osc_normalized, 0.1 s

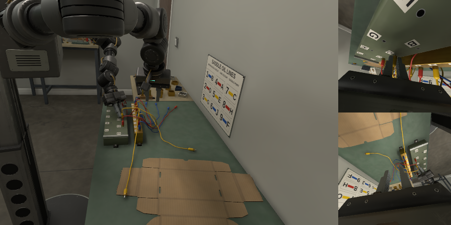R 439 -323 1185, 14 38 -91, -94 34 0, 27. L 380 -15 965, 25 -66 -71, 94 35 1, 11. Base. Camera 200 -1024 1496, 36 82 -44, 93 -36 9

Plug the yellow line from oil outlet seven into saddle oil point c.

[0.000, 0.000, 0.000, 0.000, 0.000, 0.000, 0.51, 0.002, 0.001, -0.003, 0.000, 0.000, 0.000, 1.00, 0.000, 0.000, 0.000]
